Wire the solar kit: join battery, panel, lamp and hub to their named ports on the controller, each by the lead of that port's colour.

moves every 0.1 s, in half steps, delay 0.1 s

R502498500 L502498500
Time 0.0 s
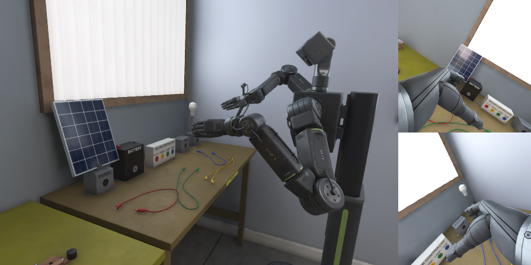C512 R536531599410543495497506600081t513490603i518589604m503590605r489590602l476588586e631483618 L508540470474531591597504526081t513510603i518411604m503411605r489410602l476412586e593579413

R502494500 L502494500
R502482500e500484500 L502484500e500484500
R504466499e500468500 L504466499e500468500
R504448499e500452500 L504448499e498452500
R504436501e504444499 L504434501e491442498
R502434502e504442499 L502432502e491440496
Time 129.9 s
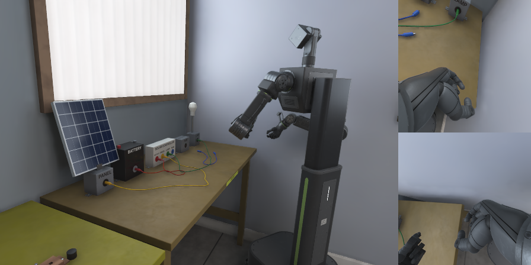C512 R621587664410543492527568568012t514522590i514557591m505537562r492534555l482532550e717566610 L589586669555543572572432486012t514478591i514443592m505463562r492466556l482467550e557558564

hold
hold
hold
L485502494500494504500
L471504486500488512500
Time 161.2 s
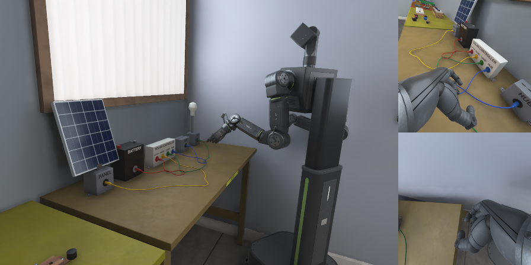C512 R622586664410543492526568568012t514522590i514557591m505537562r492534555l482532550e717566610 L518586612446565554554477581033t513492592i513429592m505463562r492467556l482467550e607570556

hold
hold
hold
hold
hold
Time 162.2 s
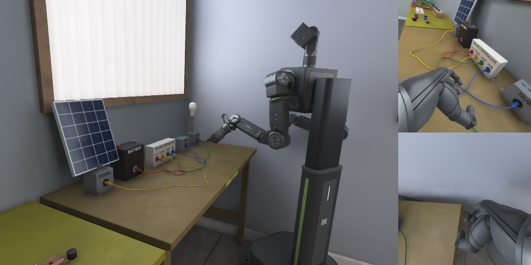C512 R622586664410543492526568568012t514522590i514557591m505537562r492534555l482532550e717566610 L518586612446565554554477581033t513492592i513429592m505463562r492467556l482467550e607570556

done
